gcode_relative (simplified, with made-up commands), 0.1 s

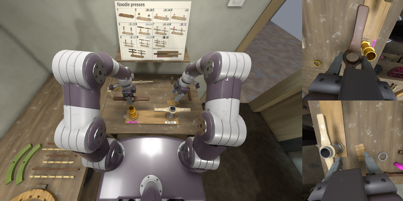R 438 -170 161, -4 23 -97, 100 9 -2, 68. L 411 139 169, 1 0 -100, -100 1 -1, 57. Base. Head 0 57. Camera 13 0 753, 54 0 -84, 0 -100 0

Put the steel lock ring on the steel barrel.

T1 G91 G1 X24.6 Y-5.7 Z-9.6 A-5.2 B-0.9 C6.0 S68.4
T2 G91 G1 X-15.1 Y0.4 Z3.4 A0.0 B0.0 C0.0 S46.2
